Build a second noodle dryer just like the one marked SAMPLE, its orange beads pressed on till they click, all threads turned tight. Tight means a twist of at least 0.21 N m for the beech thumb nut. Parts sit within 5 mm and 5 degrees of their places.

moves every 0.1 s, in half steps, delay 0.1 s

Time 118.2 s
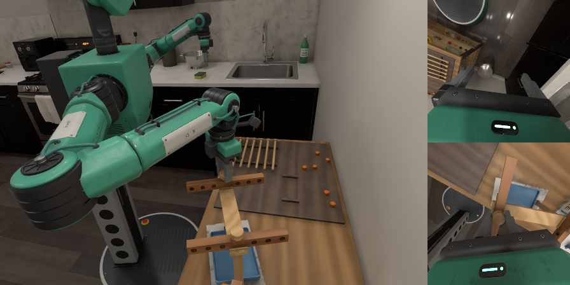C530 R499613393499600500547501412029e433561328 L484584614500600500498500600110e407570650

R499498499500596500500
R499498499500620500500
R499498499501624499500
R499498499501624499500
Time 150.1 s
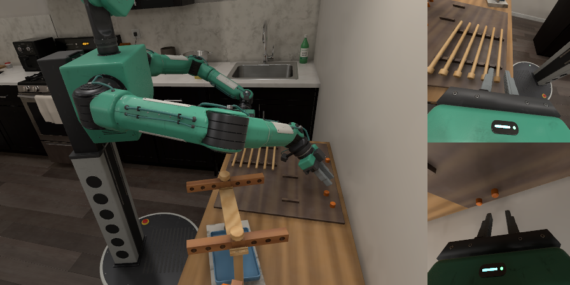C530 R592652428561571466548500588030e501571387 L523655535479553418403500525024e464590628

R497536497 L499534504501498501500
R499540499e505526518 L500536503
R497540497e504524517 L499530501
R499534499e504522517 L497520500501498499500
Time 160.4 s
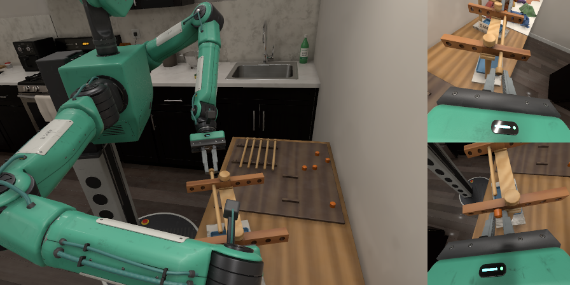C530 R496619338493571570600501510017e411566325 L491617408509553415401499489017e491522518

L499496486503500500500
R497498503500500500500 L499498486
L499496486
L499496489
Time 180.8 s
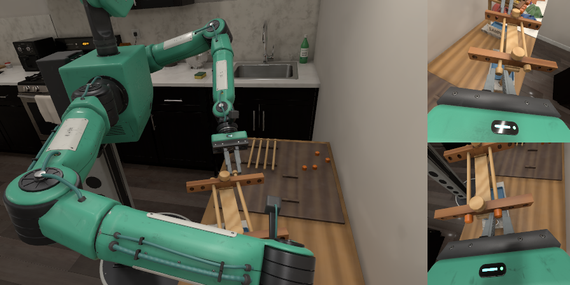C530 R513620340492570571599501510017e428566327 L509617404509553416401500489017e500537528

L501498484
L501498487
L500498492500500500500
L498498496
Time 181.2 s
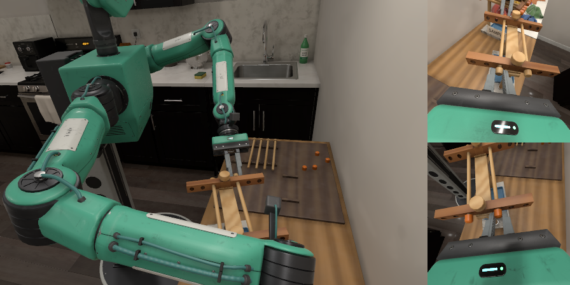C530 R513620339492570571599501510017e428566327 L509617401509554416401500489017e499538525

hold
hold
R498498506 L498498496
R498498509 L500498492
R496498510 L498498490
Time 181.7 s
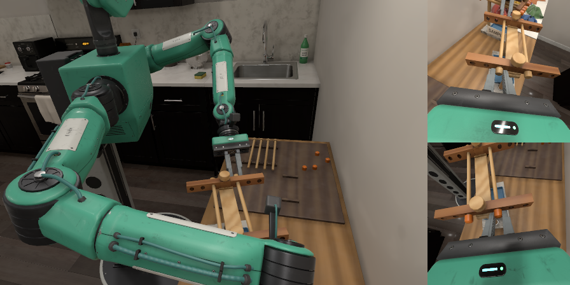C530 R513620339492571570600501510017e428566327 L509617400509554416401500489017e499537524

R497498516 L498498487
R497498519 L498498487
R497496519 L498498487
hold
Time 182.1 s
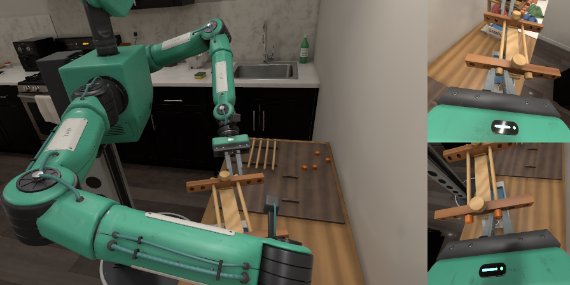C530 R512620340493571570600501510017e428566327 L509617399509554416401500489017e498537523

L498498493
R499498507 L497498497
R499498501 L497498503
R500498497 L496498507500500500500
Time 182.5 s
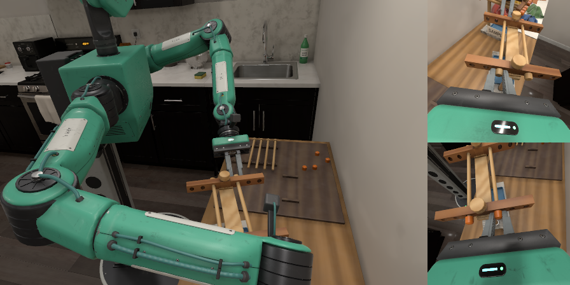C530 R512619340492571570599501510017e428566327 L509617399509554416401500489017e498537523

R498498493 L496498510
R500498492
L498498511
hold
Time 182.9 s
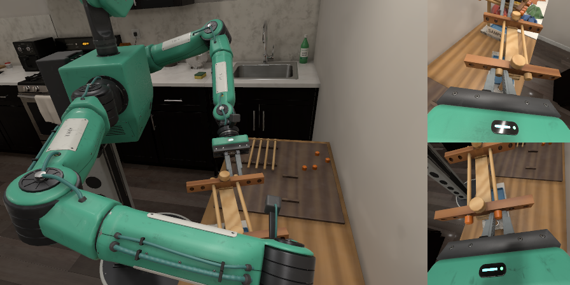C530 R513620340492570571599501511017e429566327 L509617399509554416401500489017e499537523

hold
R498498496 L498498509
R499498499499500499510 L499498504500500500510
R497498500500500500506 L497498503500500500506
Re507496501
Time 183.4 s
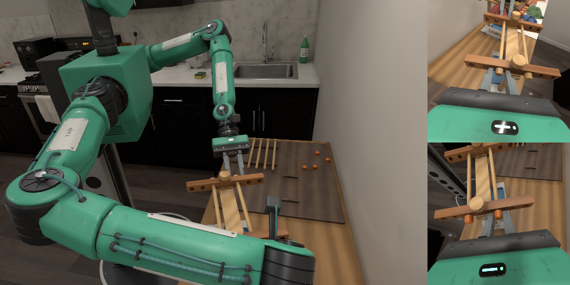C530 R513620340492570571599501511027e429566327 L509617399509553416401500489027e499538523

hold
R497494500 L497496503
R498488496 L497494513
R501476490 L497488524
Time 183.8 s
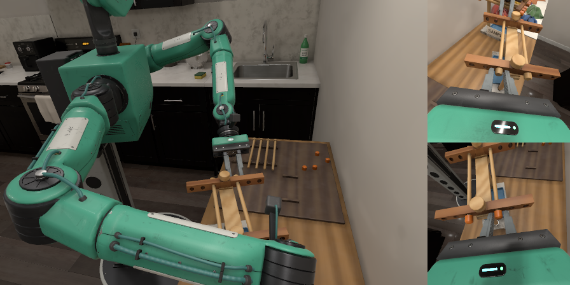C530 R513619340492570571599501511023e429566327 L509617399509554416401500489023e499537523

R502460486 L501488544
R502448489497500500500 L508494560500502500503
R509448508494498498500 L517506580500504500500
R519454530488494495507 L527516593500506500500
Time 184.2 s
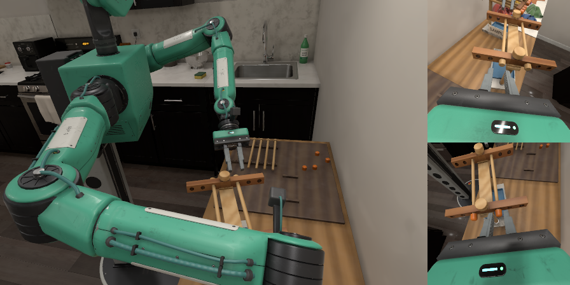C530 R514610337492571570599501511023e430565327 L511616411508554416400500490026e501536535

R533472559480490493500 L535526606500508500500
R544492582473488492500e533486511 L540530611500510500500
R550512598470486492500e545488513 L541536614499510501500
R553524600468486491500e552488517 L541536614499510501500
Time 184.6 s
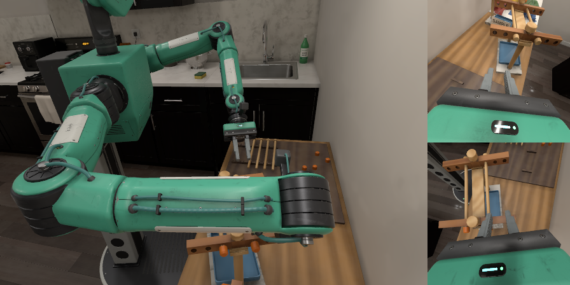C530 R523608352490583555598498520030e435562329 L520623434503553416400500497026e504545558

R555534600467486489500 L540536611500510500500
R555538600467486489500 L540532611500510500500e488538586
R554540602467486489500 L540534611500508500500e485536577
R554540602467486489500 L542534612500508500500e480534576
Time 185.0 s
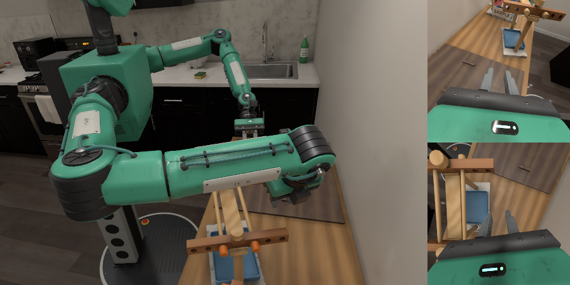C530 R534615370491593536596498529030e445561332 L528630454498553415400500503026e503552573

R555538600467486489500 L540534611500508500500e480538568
R555538600468486488500 L540536611500510500500e481540558
R557538601468486488500 L542536612500510500500e479538554
R557538601469486486500 L542534612500510500500e480536544
